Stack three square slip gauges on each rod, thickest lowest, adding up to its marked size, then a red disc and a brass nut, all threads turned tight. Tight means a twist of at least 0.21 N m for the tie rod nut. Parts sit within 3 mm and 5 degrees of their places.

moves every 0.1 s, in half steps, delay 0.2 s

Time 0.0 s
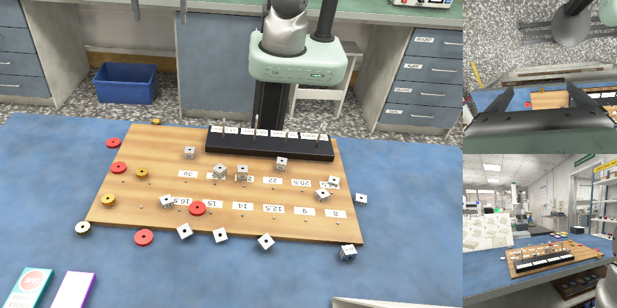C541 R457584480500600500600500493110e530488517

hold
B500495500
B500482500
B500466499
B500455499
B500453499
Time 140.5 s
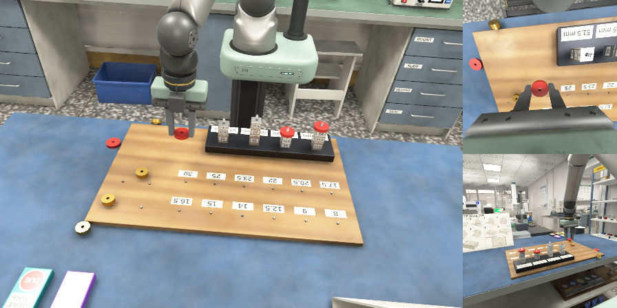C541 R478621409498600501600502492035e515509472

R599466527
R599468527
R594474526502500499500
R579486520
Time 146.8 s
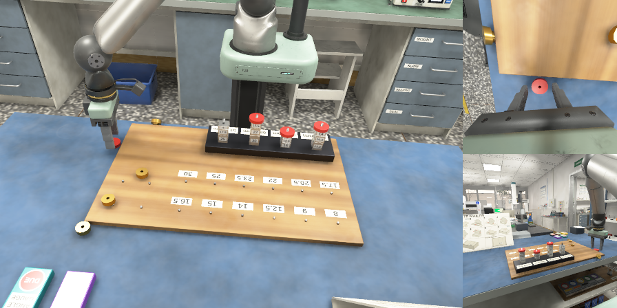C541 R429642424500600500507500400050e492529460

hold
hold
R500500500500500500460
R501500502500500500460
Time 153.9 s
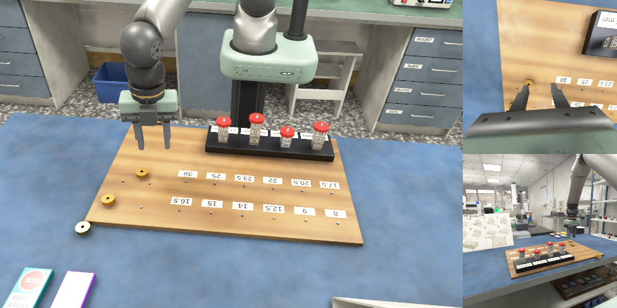C541 R460624397500600500599500514045e503519464

R487536490498492501500
R497524497
R500512500
hold
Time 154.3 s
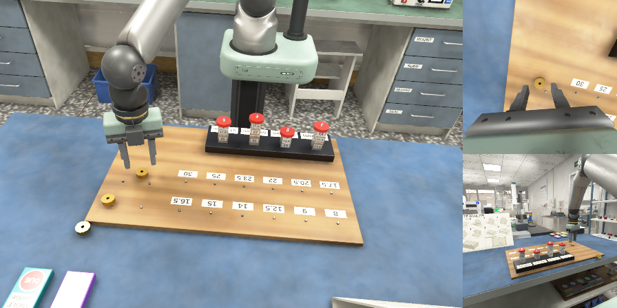C541 R454633393500600500597500525045e496529459

hold
hold
R500508500500502500497
R500516500500504500500
R500524500500504500500
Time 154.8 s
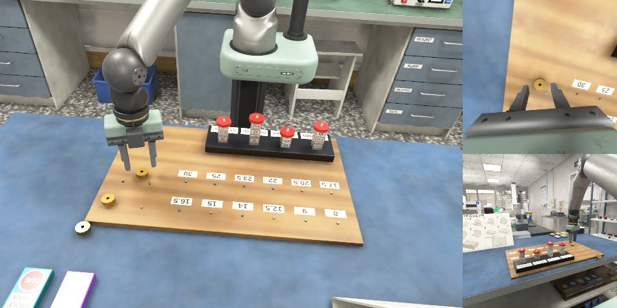C541 R454634393500600500597500525045e496530459

R501526502
R501522502500502500500
R500514500
hold
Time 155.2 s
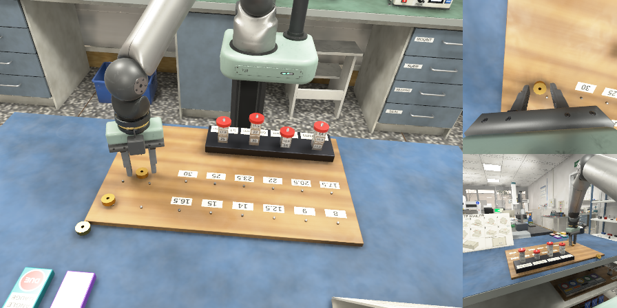C541 R454639393500600500597500523042e495532458

R500502500
hold
hold
R500500500500500500460
R500500500500500500460
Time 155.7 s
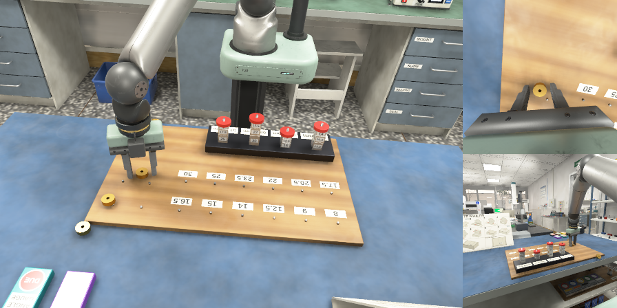C541 R454640393500600500598500522042e495533457

R500500500500500500462
hold
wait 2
R500484500500498500500
R504468500500492500500
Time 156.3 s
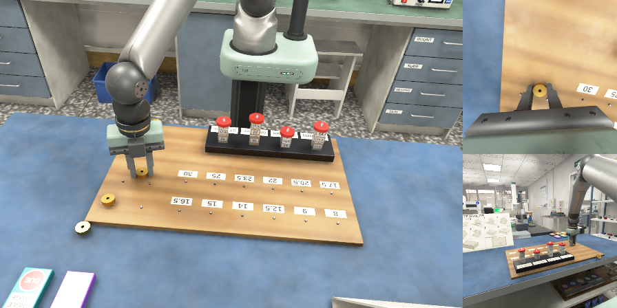C541 R454640393500600500598500522027e495533457

R527452506500478500500
R553446512500462500500
R575446517500450500500
R588456521502440499500
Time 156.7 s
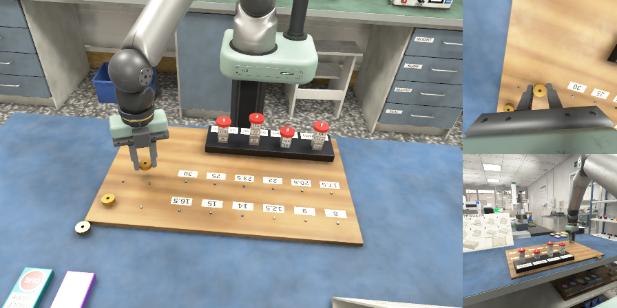C541 R458633394500600500594500534027e497528460

R595464522502434499500
R597470521500430500500e539454533
R597470521500426500500
R597470521500422500500
